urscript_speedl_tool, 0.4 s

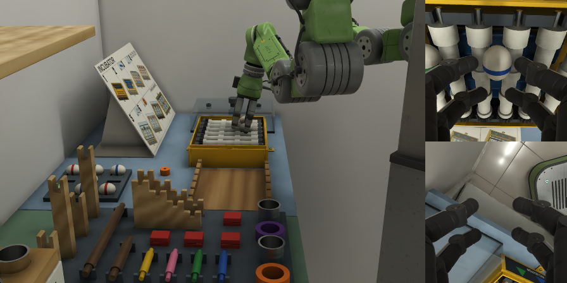R 317 375 1581, 0 100 0, 51 0 -86, 34, tips 18 -25 147, 18 25 147, -18 25 147, -18 -25 146. L 74 443 1348, -23 97 2, -8 0 -100, 36, tips 19 26 147, 18 -26 146, -18 -17 144, -18 18 144. Base. Camera 1363, -1 34 94, 100 2 0

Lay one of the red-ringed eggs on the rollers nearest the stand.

speedl(in_tool([0.000, 0.000, 0.000, 0.00, 0.00, 0.00]), a=5) # right
rq_move(186) # right
set_thumb([0.000, 0.000, 0.000]) # right
set_index([0.000, 0.000, 0.000]) # right
set_middle([0.000, 0.000, 0.000]) # right
set_ring([0.000, 0.000, 0.000]) # right
speedl(in_tool([-0.030, 0.012, -0.034, 0.00, 0.00, 0.00]), a=5) # left
rq_move(185) # left
set_thumb([0.000, 0.000, 0.000]) # left
set_index([0.000, 0.003, 0.000]) # left
set_middle([0.000, -0.006, 0.003]) # left
set_ring([0.000, 0.007, 0.005]) # left
set_base([0.000, 0.000, 0.000])
